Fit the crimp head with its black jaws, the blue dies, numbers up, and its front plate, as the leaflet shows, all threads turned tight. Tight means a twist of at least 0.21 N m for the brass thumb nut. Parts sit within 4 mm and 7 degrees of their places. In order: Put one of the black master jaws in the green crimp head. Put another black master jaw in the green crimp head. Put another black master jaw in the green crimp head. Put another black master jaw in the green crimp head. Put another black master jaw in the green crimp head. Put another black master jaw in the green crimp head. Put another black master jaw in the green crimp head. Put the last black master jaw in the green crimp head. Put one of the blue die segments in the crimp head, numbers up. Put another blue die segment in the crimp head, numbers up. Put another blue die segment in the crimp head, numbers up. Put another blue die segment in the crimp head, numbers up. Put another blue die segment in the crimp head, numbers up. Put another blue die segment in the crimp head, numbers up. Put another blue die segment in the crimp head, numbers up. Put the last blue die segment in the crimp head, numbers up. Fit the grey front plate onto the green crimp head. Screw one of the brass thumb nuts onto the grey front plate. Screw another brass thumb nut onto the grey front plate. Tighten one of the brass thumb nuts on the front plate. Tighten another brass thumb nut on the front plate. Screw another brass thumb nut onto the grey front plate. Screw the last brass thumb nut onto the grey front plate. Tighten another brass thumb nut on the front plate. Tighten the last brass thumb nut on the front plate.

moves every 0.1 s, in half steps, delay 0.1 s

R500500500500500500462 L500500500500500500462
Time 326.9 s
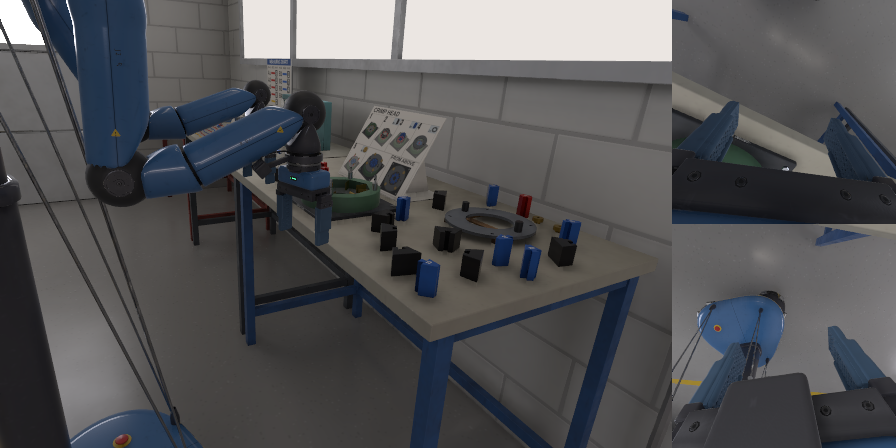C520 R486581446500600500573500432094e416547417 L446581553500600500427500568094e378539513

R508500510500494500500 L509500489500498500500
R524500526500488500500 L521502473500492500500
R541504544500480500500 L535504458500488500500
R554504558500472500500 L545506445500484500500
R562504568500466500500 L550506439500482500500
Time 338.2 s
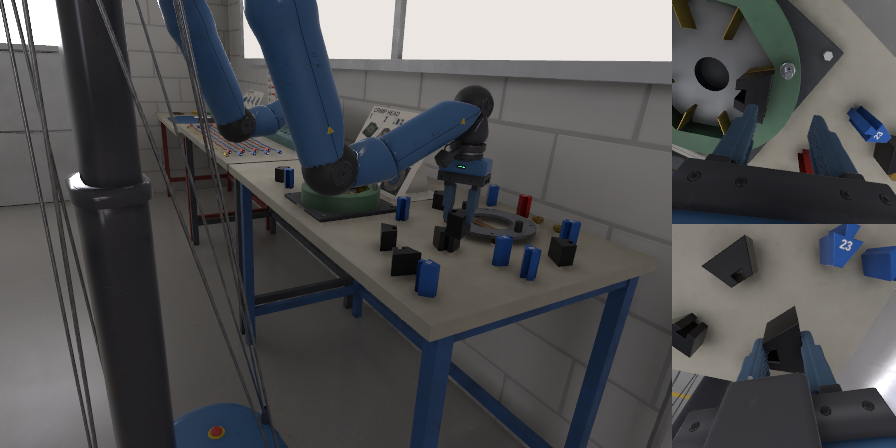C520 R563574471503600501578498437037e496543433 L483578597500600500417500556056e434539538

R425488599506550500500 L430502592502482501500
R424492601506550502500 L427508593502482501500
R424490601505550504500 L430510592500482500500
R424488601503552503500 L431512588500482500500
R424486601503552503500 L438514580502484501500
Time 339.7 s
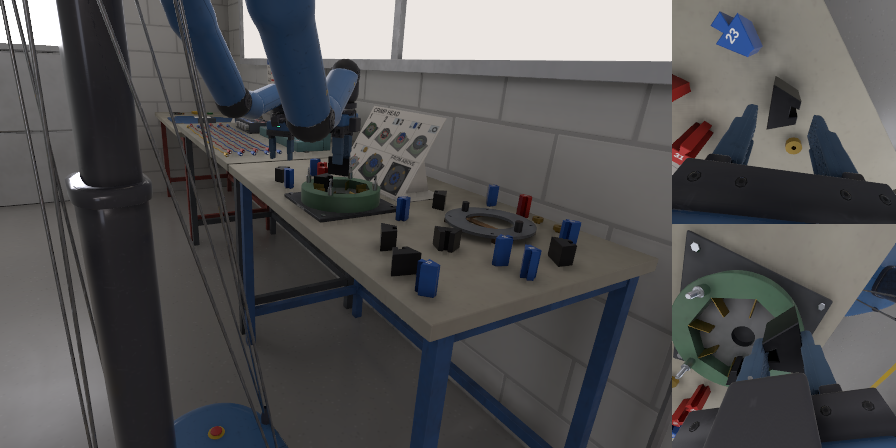C520 R501566554500600499448499414037e485524479 L451583638500600500405500531056e428527561

R466540543502524501500
R484544522
R495540507
R502522501
R501502498500500500500
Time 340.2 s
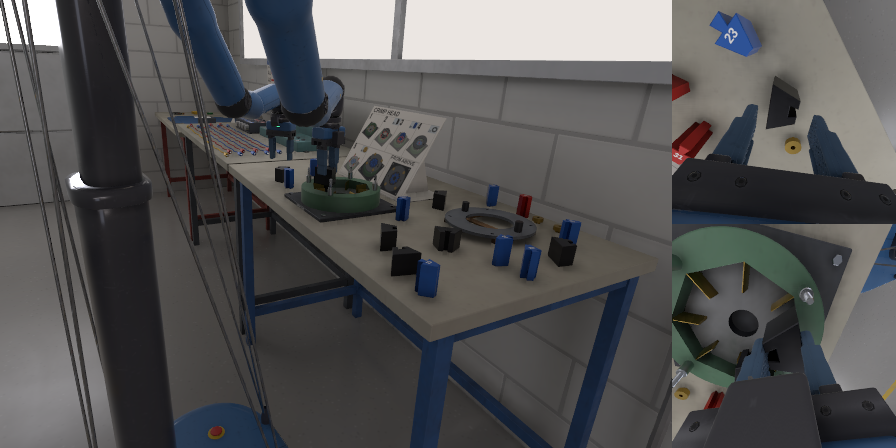C520 R495578562500600500437500422037e483521482 L451583638500600500405500531056e428527561

R500494500
R500494500
hold
R501500498500502500500
R503506499
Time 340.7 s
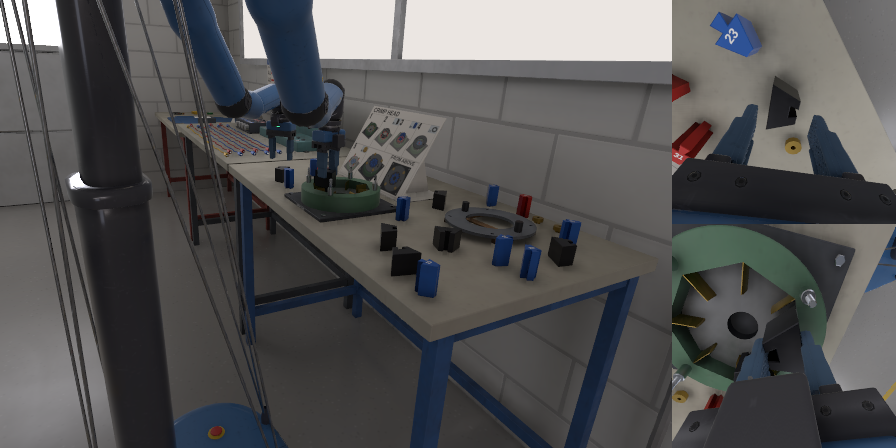C520 R495579562500600500437500423037e483521482 L451583638500600500405500531056e428527561

R503506499
R501500498
R499504497
R498510499
hold
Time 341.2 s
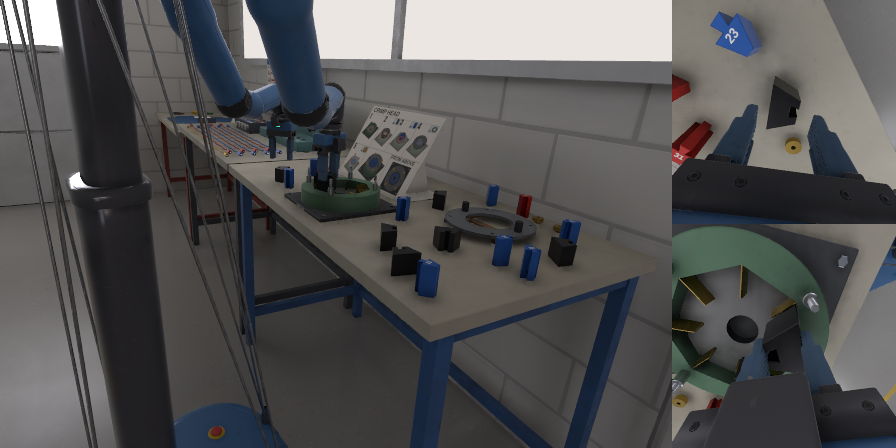C520 R496582561500600500436499423037e483521483 L451583638500600500405500531056e428527561

hold
hold
R499496497
R499498497 L501502498
R499510497 L500522500
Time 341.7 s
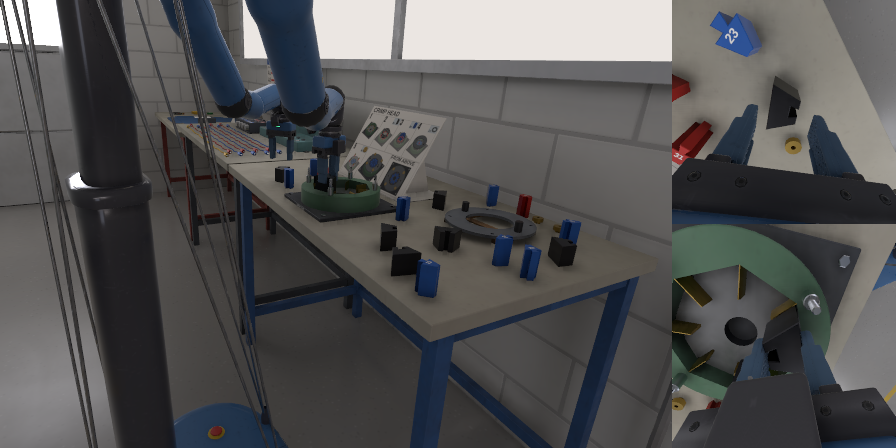C520 R496583561500600500436500423037e483521482 L451583638500600500405500531056e428527561

R500520500 L497544501
R500528500 L497554501
R501522503500500500511 L501552504500502500470
R502508501 L501530503
L500508500
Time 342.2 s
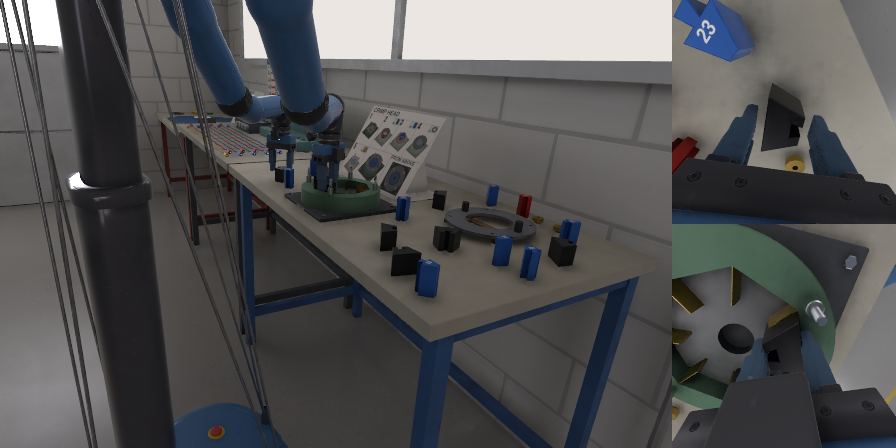C520 R496588561500600500436499423040e483520483 L451595638500600499405500532054e428526563

hold
hold
hold
R498496499 L498494499
R498474499 L500476500
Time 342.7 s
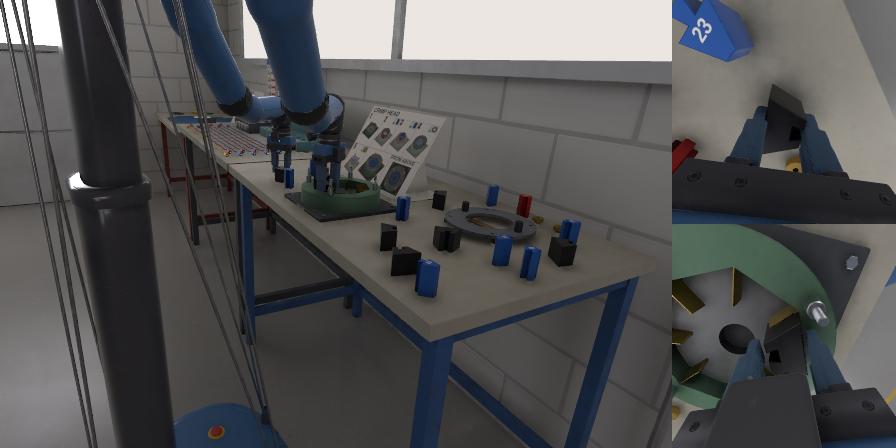C520 R496588562500600500436500423048e483520483 L451596638500600499405500532037e428526562

R501448496500502500500 L503454499501498498500
R510436476500508500500 L515436488503492499500
R523438453500516500508 L531424473502484501500
R536454428500526500500 L549420458500474500500
R547470408500534500500 L565424447500466500500
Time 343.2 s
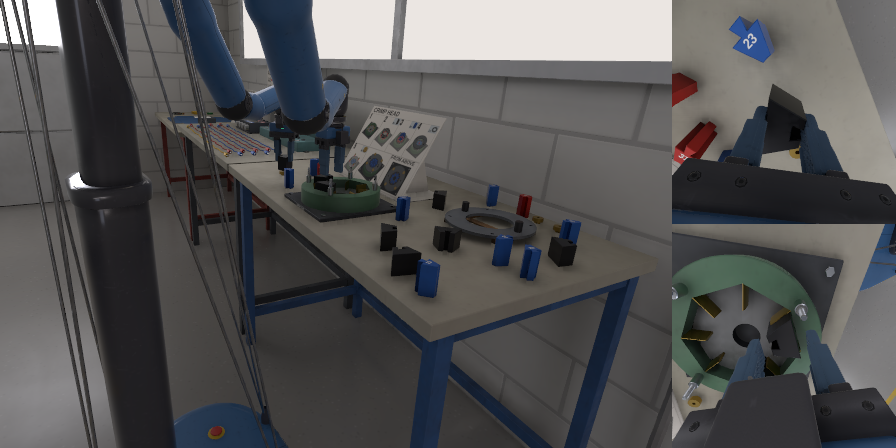C520 R500573553500600500427500431054e485527475 L457580633500600500402500520037e430529558

R557488393498540499500 L578434436500460500500
R563500382498546499500 L586442429500454500500
R564512378498548499500 L595450423500450500500
R562520378500546500500 L601458419500446500500
R562528378499546502500 L599468416501446496500
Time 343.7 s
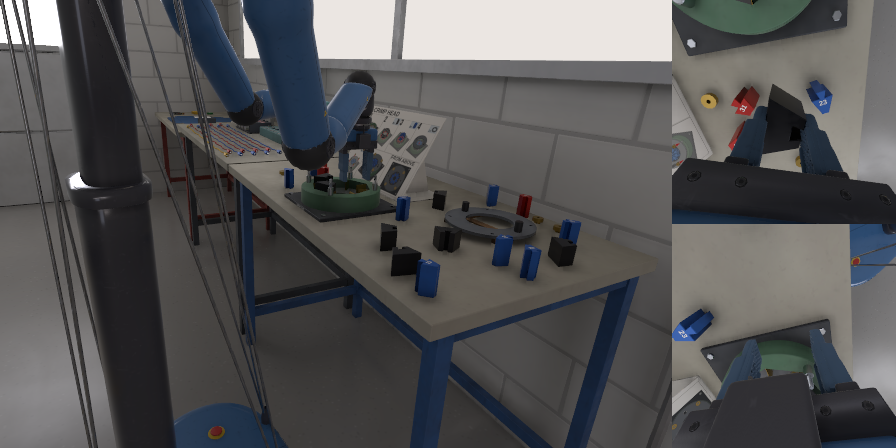C520 R517573522500600501406500467056e487540451 L482566614499600500403499475037e440531550

R561532380497546501500 L599478416502446494500
R556532388496544499500 L595490421501448498500
R550530399498538499500 L591500428497452501500
R540526423498530499500 L579514437497458501500
R527522446498522499500 L568526445498464499500
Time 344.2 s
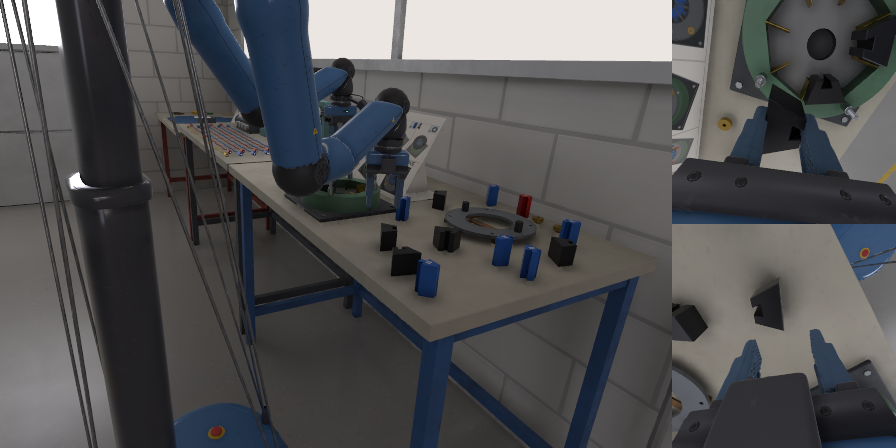C520 R532581494499600500400499504056e485545433 L507565594499600500425500434037e450530542

R514512471 L553536457498470499500
L537542468501478498500
L519542483
L504536495500498500500
L498518499
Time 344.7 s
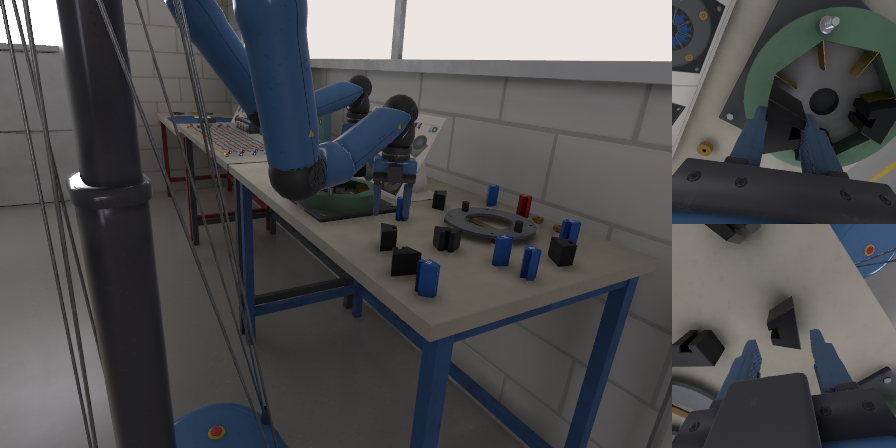C520 R534583490499600500400499508056e484546432 L516578587500600500437500422037e453530539

hold
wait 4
R499498497
hold
hold
L501500498
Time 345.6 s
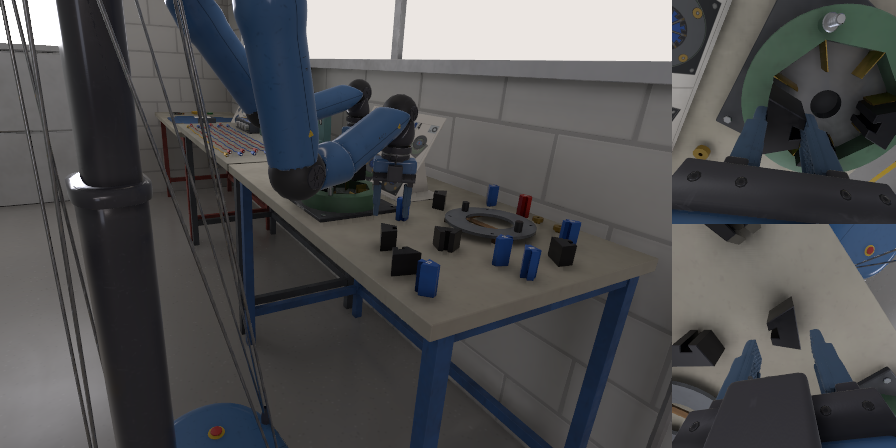C520 R534583490499600500400500508056e484546432 L516578587500600500437500422037e453530539

L501506496
L499506496
L499502497
L498504499
L498508499
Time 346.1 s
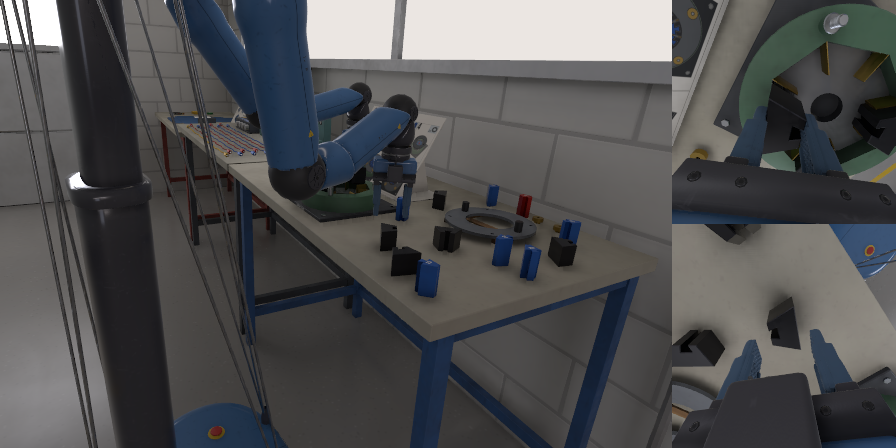C520 R534583490499600500400500508056e484546432 L516581586500600500437500423037e453531538

L498506499
hold
hold
hold
R498524499 L499508497
R500548500 L499520497
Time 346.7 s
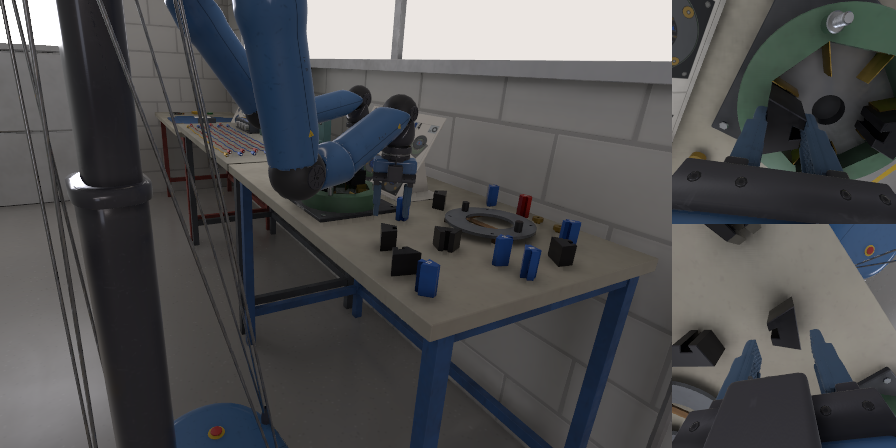C520 R534584490500600500400500508056e484546431 L516583586500600500437500423037e452531538

R500554500 L498520499
R500550500501500498470 L498516499500500500511
R498530499 L498508499
L498498499
R498500499
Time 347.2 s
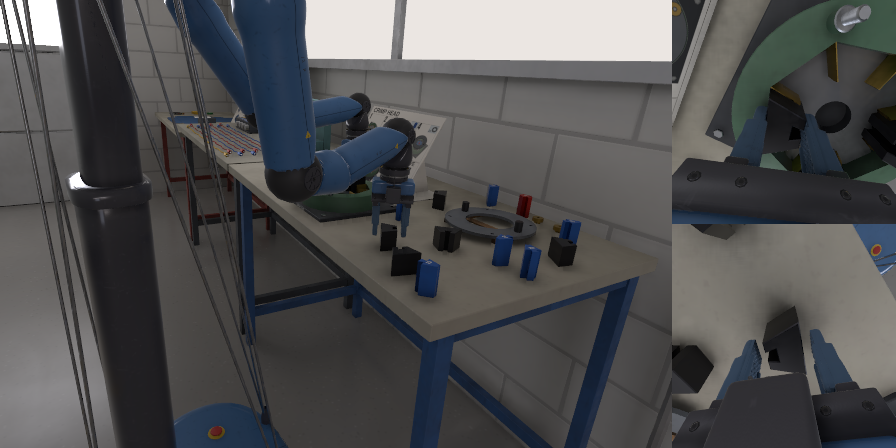C520 R534595491500600500400500508052e483546430 L516588586500600500437500423037e452531538

hold
hold
R498494499 L500496500
R500472500 L500474500
R501442504500496500500 L497448501
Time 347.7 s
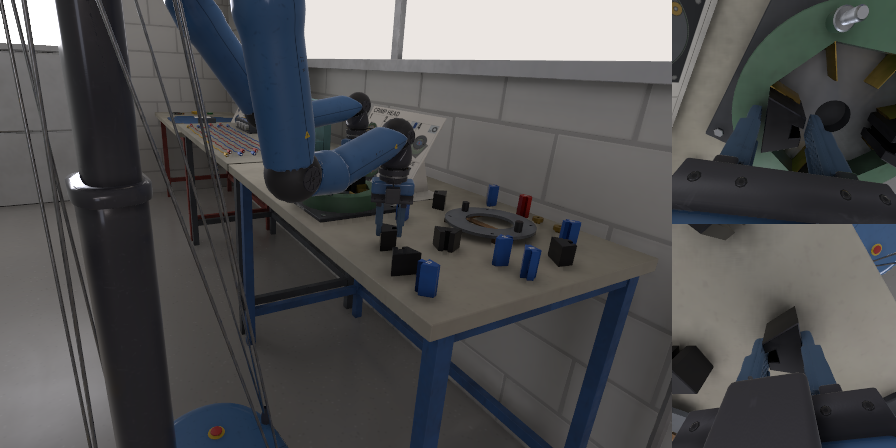C520 R534595490500600500400500508037e483546430 L516587586500600500437500423048e452531538

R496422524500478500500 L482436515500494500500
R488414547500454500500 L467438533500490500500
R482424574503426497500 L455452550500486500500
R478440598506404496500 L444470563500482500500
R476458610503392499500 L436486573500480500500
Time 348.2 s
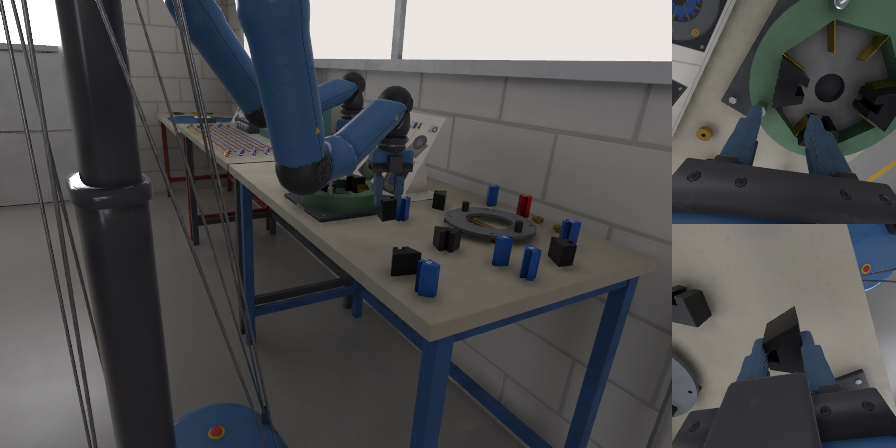C520 R531576503501600501406501465037e488543442 L508572595500600500444500417048e450530543

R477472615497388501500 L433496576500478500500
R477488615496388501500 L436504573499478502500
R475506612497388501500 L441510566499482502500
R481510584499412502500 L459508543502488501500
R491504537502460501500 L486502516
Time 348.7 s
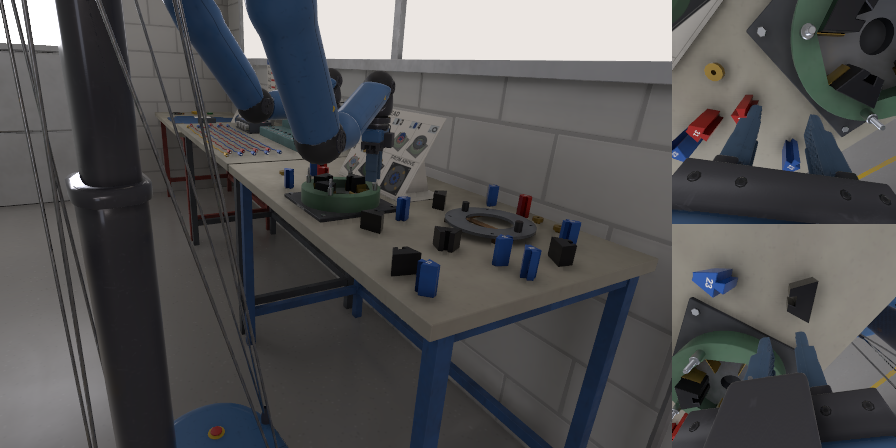C520 R524572534500600499485499401026e493532465 L491572614500600499460499408048e444528551

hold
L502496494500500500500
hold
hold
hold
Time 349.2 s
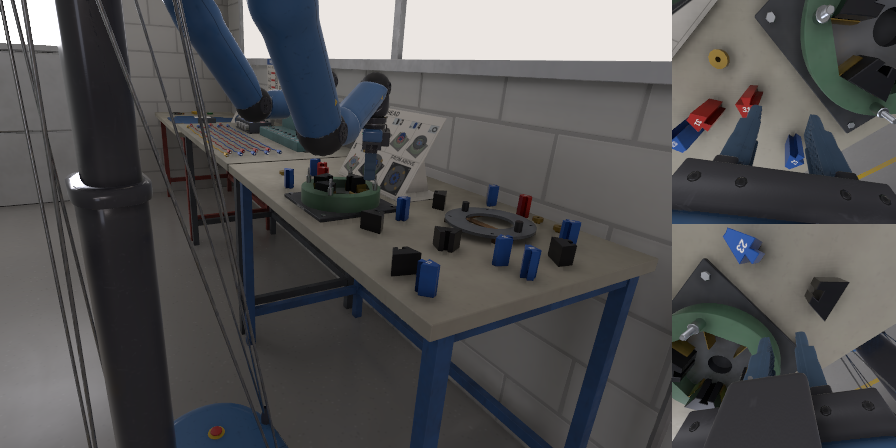C520 R524573536500600500494500400026e493532465 L491572614500600500461500408048e444528552

R504512482500520500530 L488506515500496500500
R509524463500540500500 L479510524500494500500
R512532447500552500500 L484506516500496500500
R512534441500560500500
R513534445500556500500
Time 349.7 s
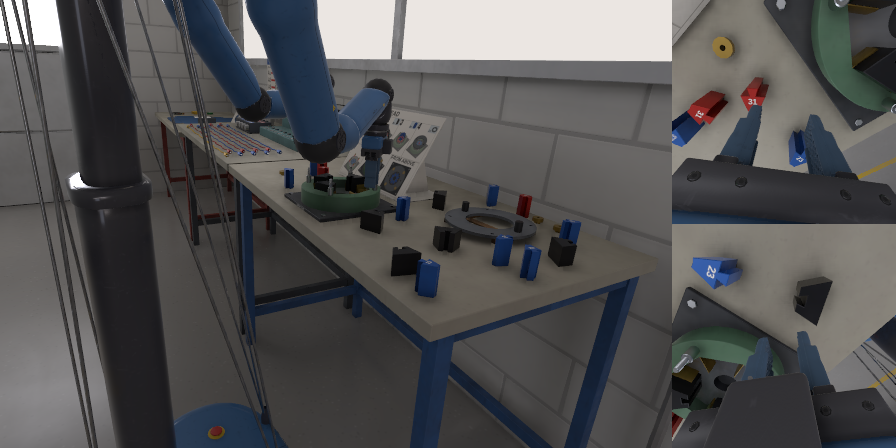C520 R526578528500600500463500407045e492537456 L487574618500600500464500407048e443528553

R511528457500544500500
R506516477500526500500
hold
R500500500
hold
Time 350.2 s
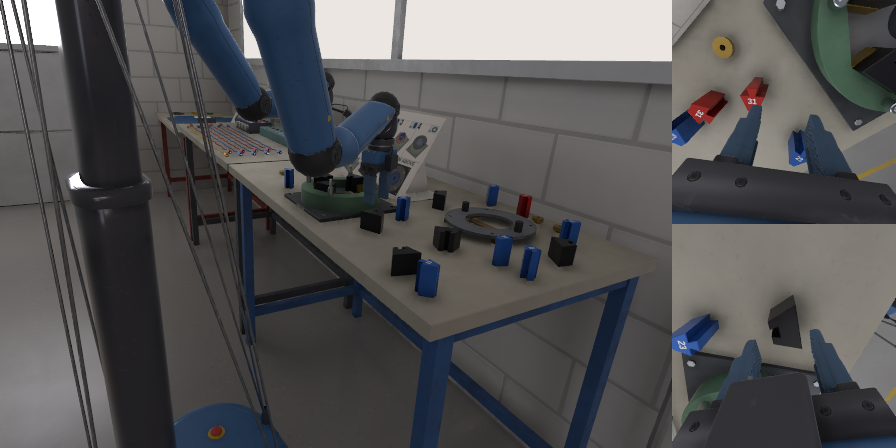C520 R528583520500600500438500421056e491540451 L488574618500600500464500407048e443528553

R499502497
R499522497
R500544500
R500552500
R500548500500500500470
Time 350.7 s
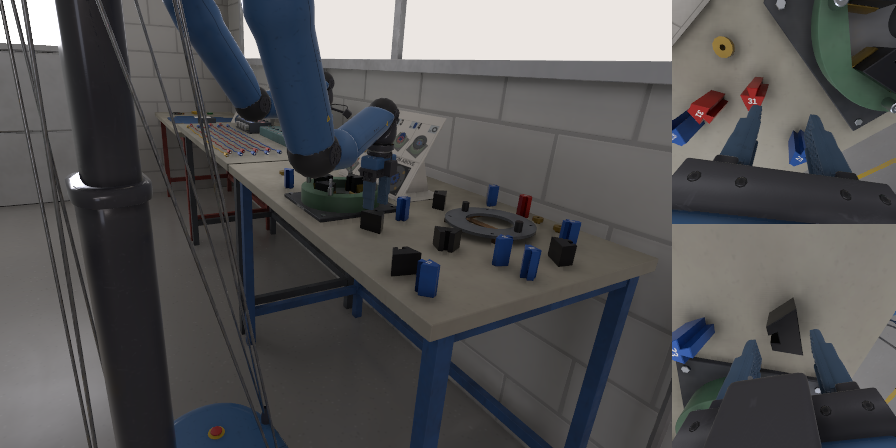C520 R528590520500600500439500421056e490540450 L487574618500600500464500407048e443528553

R500530500
hold
hold
R498498499501500498500
hold
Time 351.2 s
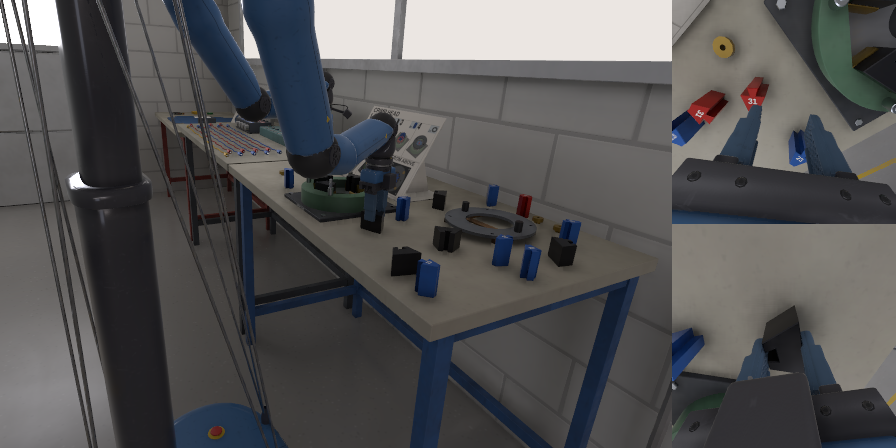C520 R528595520500600500439500421037e490540450 L487574618500600500464500407048e443528553

R500494500
R500470500
R499440504500496500500
R495422521500480500500
R489416543500458500500
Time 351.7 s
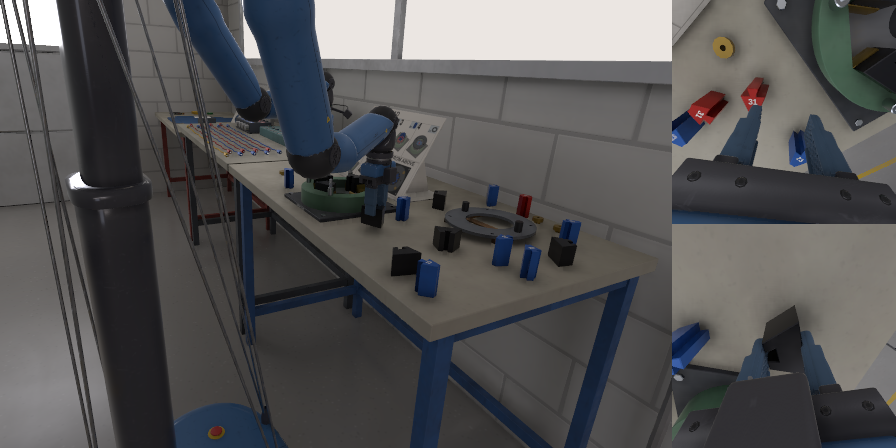C520 R528586522500600500444500417037e491539452 L488574618500600500464500407048e443528553

R484426571500430500500 L498500499
R481444591500410500500
R478468600500402500500
R476486604500398500500
R478500600502398501500
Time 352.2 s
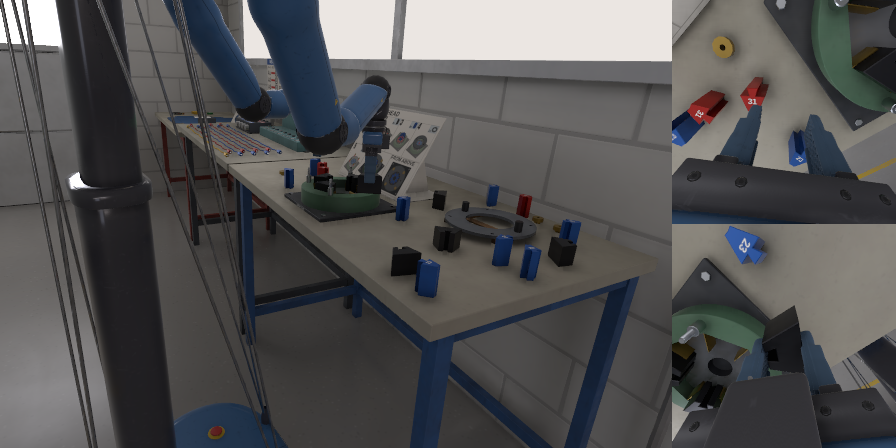C520 R523574543500600499514499401037e494527472 L488574618500600500464500407048e443528553

R478508594502404501500
R481512574503422499500
R487512550503444499500
R495506526500472500500
R499496508500492500500
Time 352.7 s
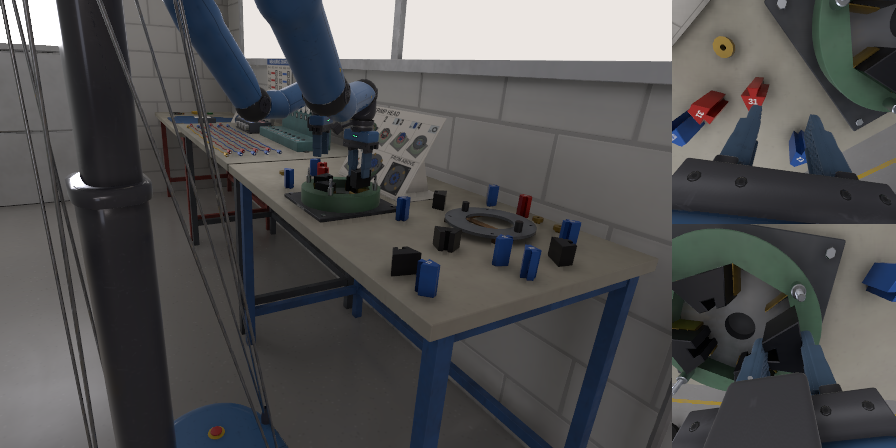C520 R518578563500600499577500436037e494512488 L487574618500600500464500407048e443528553

hold
hold
R499502496
R499506496
R501506498
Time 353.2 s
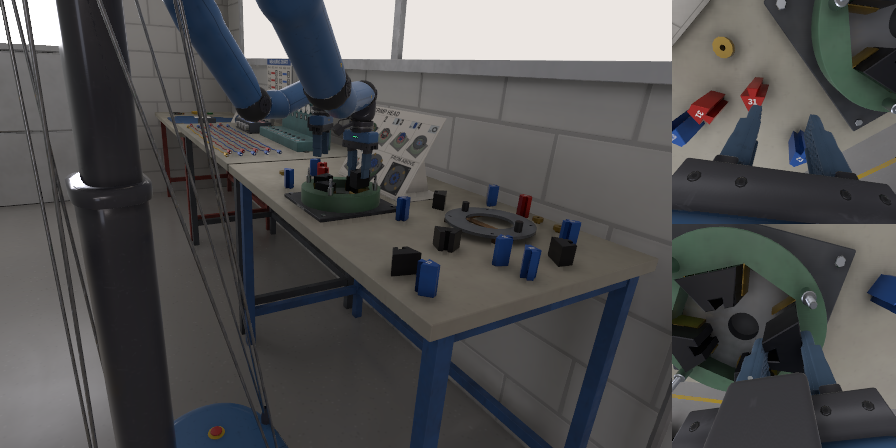C520 R518579563500600499577500437037e494513487 L488574618500600500464500407048e443528553

R500502500
R500506500
R499510497
R499504497
hold
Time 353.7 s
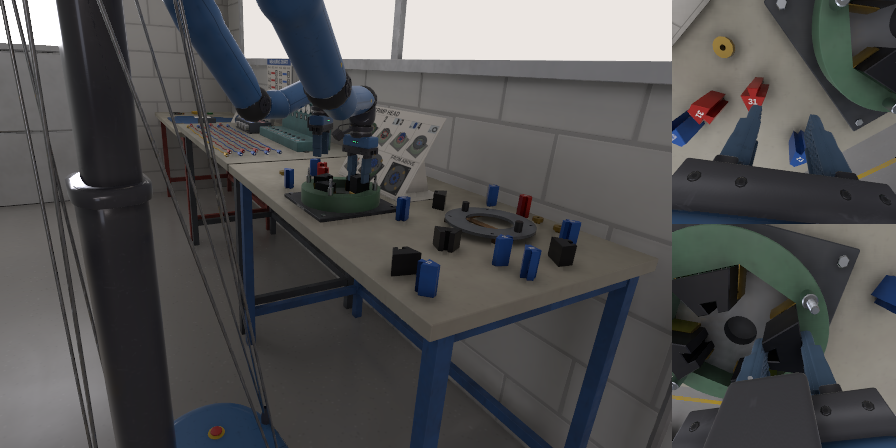C520 R518583563500600499577500437037e495512488 L488574618500600500464500407048e443528553

hold
R500508500
R500522500
R500520500
R500516500500500500511
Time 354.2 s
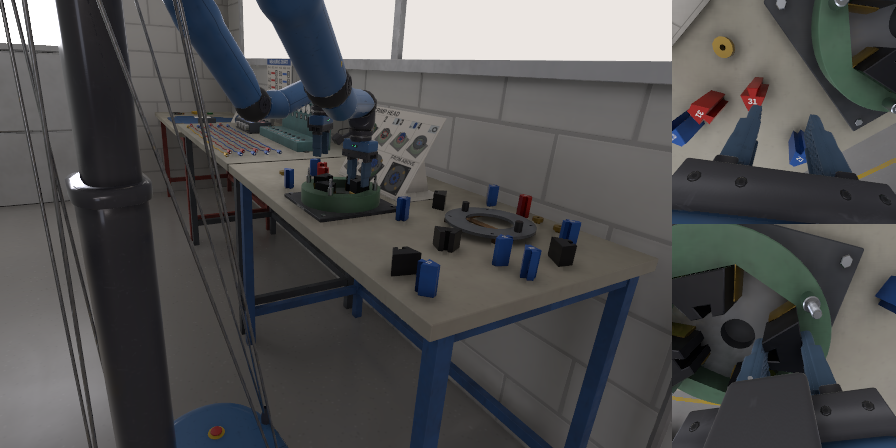C520 R518586563500600499577500437037e495511489 L488574618500600500464500407048e443528553

hold
R498498499
hold
hold
hold
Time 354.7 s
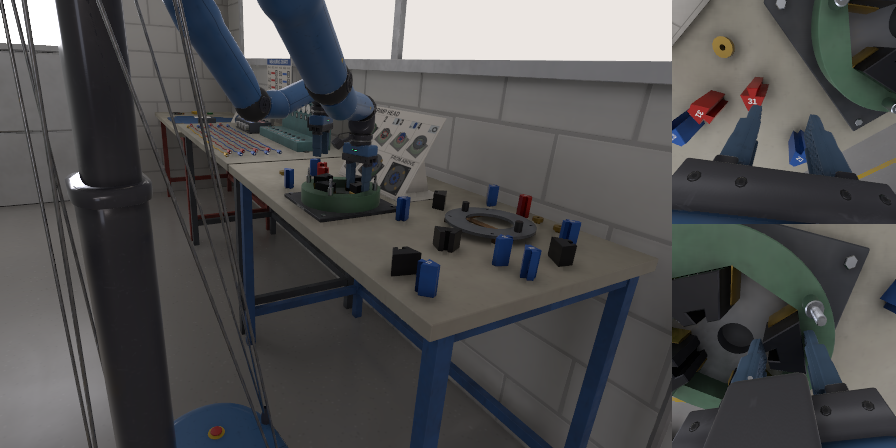C520 R518588563500600499577500437048e495510489 L487574618500600500464500407048e443528553

R501498498
R500482500
R501464496500498500500
R511458481500486500500
R524464462500472500508
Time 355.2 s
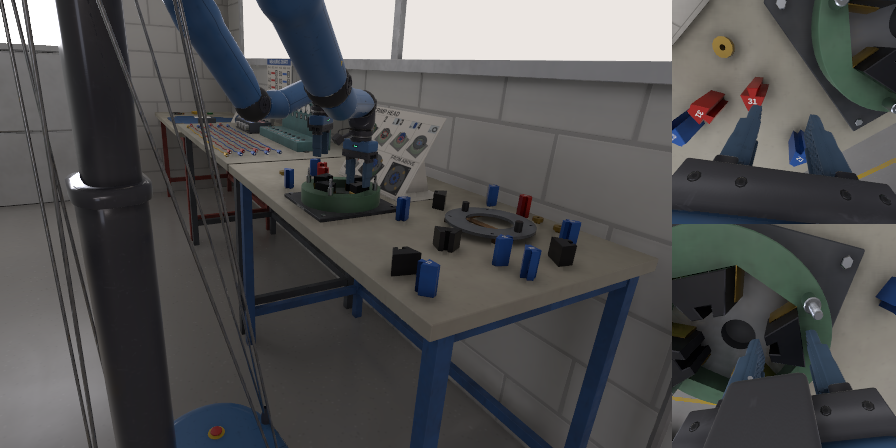C520 R519582563500600500579500438048e495514486 L487574618500600500464500407048e443528553

R540472440500456500500
R555480422500440500500
R564488408500430500500
R569496399498422499500
R572502396498418499500
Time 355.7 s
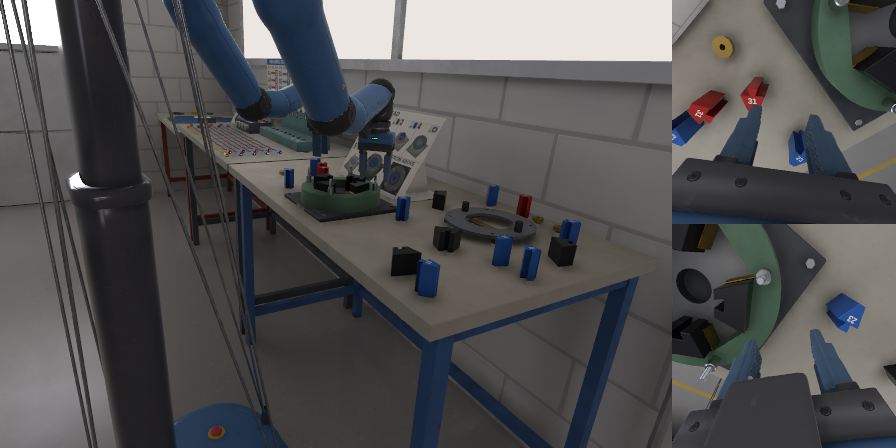C520 R532576543500600501599500486056e499528469 L487574618500600500464500407048e443528553

R572506396498420499500
R572512396498420499500
R571514395498418499500
R571516395498420499500
R569516399498422499500
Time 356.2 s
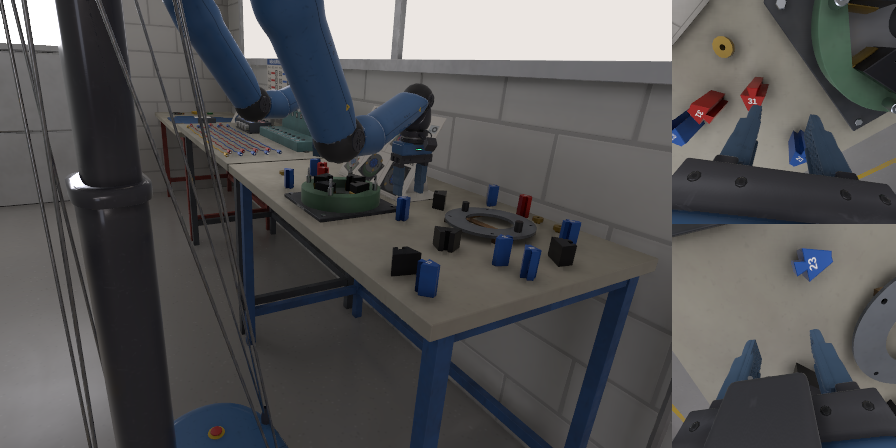C520 R552579515500600500580500560056e503536453 L487574618500600500464500407048e443528553

R565516406498426499500
R559514417500434500500
R544512435500448500500
R530510456499464497500
R516504478499482497500
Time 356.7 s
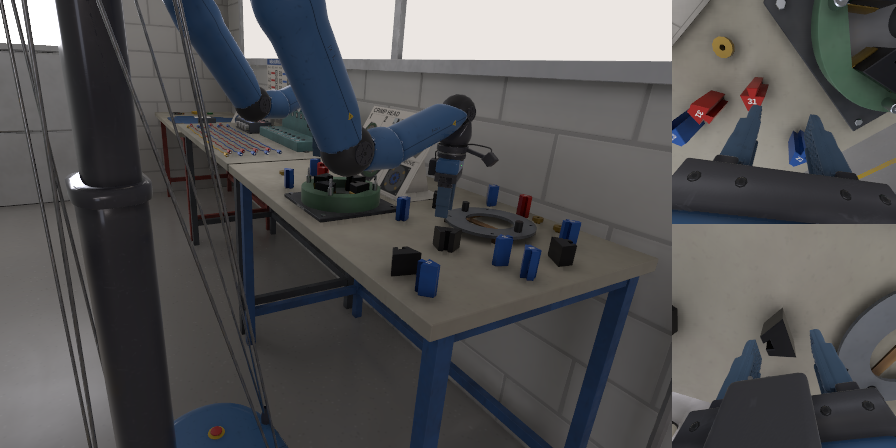C520 R569583492500600500529500596056e506538444 L488574618500600500464500407048e443528553

R505500493
hold
hold
hold
R500524500
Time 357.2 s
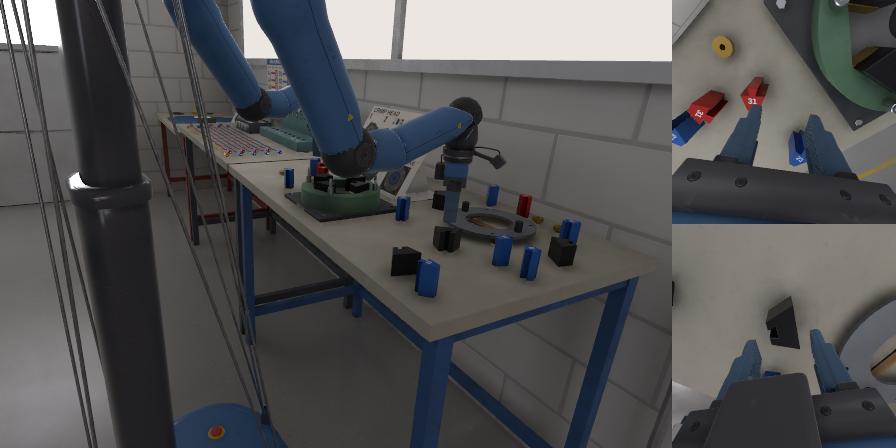C520 R569583491500600500527500596056e506538444 L487574618500600500464500407048e443528553

R501548498
R501556498
R500550500500500500470
R498530499
hold
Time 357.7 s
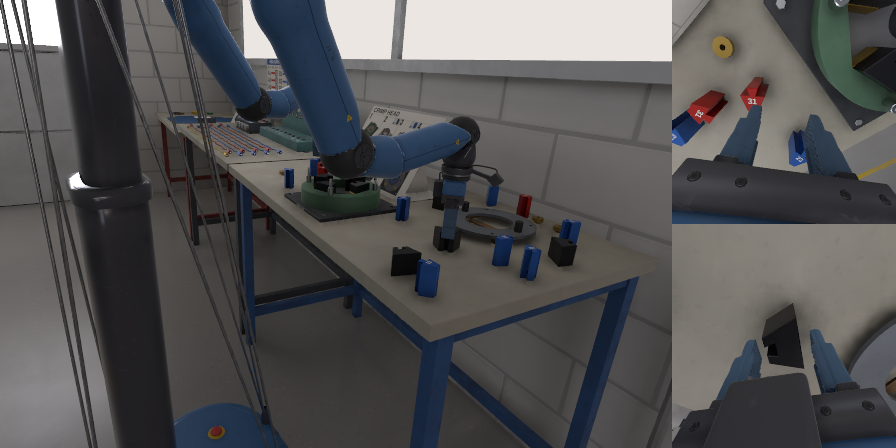C520 R569595491500600500527500596056e505538443 L487574618500600500464500407048e443528553

hold
hold
hold
R500494500
R500472500
R499446504500504500500
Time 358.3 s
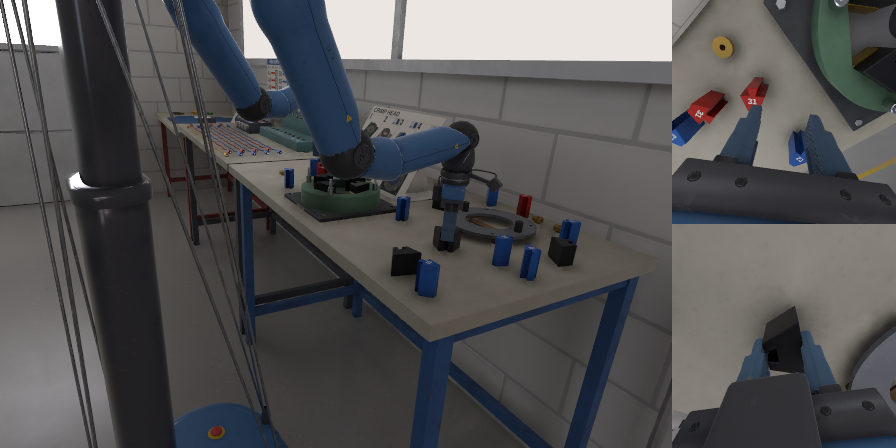C520 R569595491500600500527500596037e505538443 L488574618500600500464500407048e443528553

R486426516500520500500
R467416533500540500500
R449420556500562500500
R434432572500582500500
R428448579500592500500
